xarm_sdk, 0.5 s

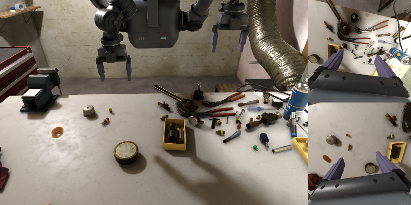R 626 -139 216, 0 0 -100, 0 100 0, 94. L 571 292 305, 0 0 -100, 0 100 0, 94. Base. Camera 1324 24 555, -83 -2 -55, -1 100 -2
right.set_servo_cartesian([626.3, -139.0, 215.6, 180.0, 0.0, 180.0])
right.set_gripper_position(850)
left.set_servo_cartesian([570.9, 292.1, 304.8, -180.0, 0.0, 179.9])
left.set_gripper_position(850)
base.move(0.0, 0.0, 0.0)

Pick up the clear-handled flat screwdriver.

left.set_servo_cartesian([571.3, 307.1, 294.3, -181.8, 0.1, 174.5])
